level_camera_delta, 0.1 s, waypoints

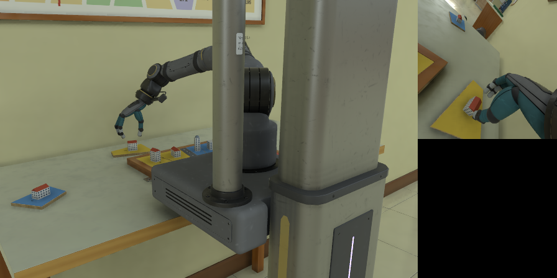R -260 315 1198, 0 100 0, -93 0 -36, 41, tips 12 13 105, 18 66 105, 3 66 106. Base. Camera 378, 0 27 96, 100 0 0

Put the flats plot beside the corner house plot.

R502515499500500500500t500501500i500499500m500499500 B500501500
